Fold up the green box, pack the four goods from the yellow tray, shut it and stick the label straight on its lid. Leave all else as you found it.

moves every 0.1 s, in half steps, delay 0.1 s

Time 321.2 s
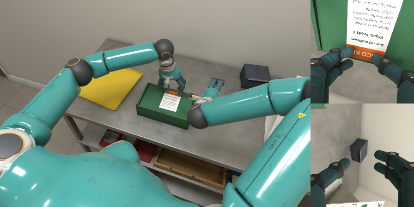C552 R564644376545541579504410544040t500471645i512528647m488528647e581568304 L522667396521597511405517527029t500524645i512478647m488477647e438619370

L499522504516512504500
L497528503506506501500
L498532501
L502520499500500500500
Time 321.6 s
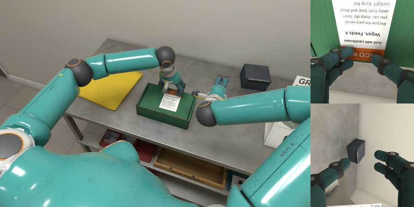C552 R566643377543541580503410544040t500471645i512528647m488528647e588570298 L522671397519596519407512536028t500523644i512478647m488478647e438619370

L503512497
L501494494t500502502
L496484483
L490482467e480488505
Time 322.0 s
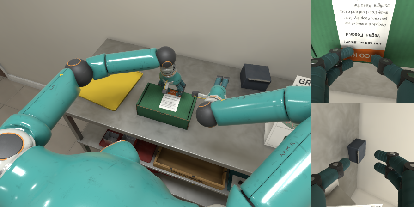C552 R567644377543541580503410544040t500471645i512528647m488528647e588570298 L522670396519596519407511536029t500524645i512478647m488478647e438619370

L486492457
L486508464
L491520477
L496528491
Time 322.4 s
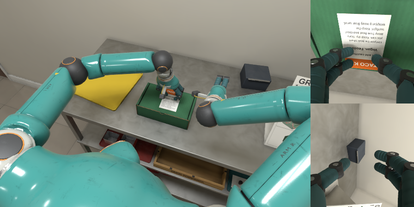C552 R566643376543541580503410544040t500471645i512528647m488528647e588570298 L519669388520596519407512536029t500524646i512478647m488478647e434618371

L500526498
L500522498
L501514496
L500496492
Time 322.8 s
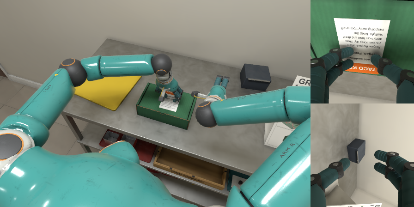C552 R566643376543541580503410544040t500471645i512528647m488528647e587570298 L519671388519596520407511536028t500523645i512478647m488478647e433619371

L497486481
L490484467
L487494460
L488508466
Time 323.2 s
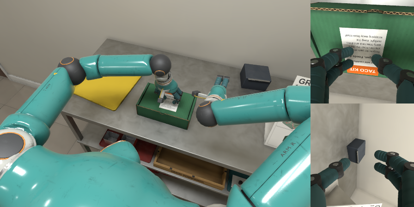C552 R567643377543541580503410544040t500471645i512528647m488528647e588570298 L517668383519596519407512536029t500524646i512478647m488478647e432619372

L493518478
L496528491
L499528496
L500524498
